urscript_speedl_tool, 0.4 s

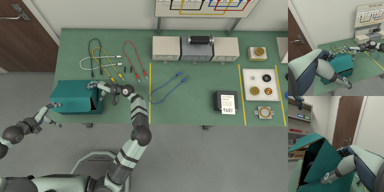R -278 1098 323, -71 64 -29, -63 -39 67, 81, tips 12 -11 103, 18 89 104, 3 91 105, -10 90 102. L -385 926 171, 65 76 2, 13 -9 -99, 81, tips 13 10 103, 18 -88 105, 3 -90 106, -10 -90 102. Base. Camera 1260, 0 96 27, 100 0 0

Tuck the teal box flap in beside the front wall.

speedl(in_tool([0.000, -0.001, -0.001, 0.00, 0.00, 0.00]), a=5) # right
rq_move(0) # right
set_thumb([0.000, 0.000, 0.000]) # right
set_index([0.000, 0.000, 0.000]) # right
set_middle([0.003, -0.001, 0.001]) # right
set_ring([0.000, 0.000, 0.000]) # right
speedl(in_tool([0.005, 0.023, 0.112, -0.07, -0.40, -0.57]), a=5) # left
rq_move(2) # left
set_thumb([0.000, 0.000, 0.000]) # left
set_index([0.000, 0.000, 0.000]) # left
set_middle([0.000, 0.000, 0.000]) # left
set_ring([0.000, 0.000, 0.000]) # left
set_base([0.000, 0.000, 0.000])
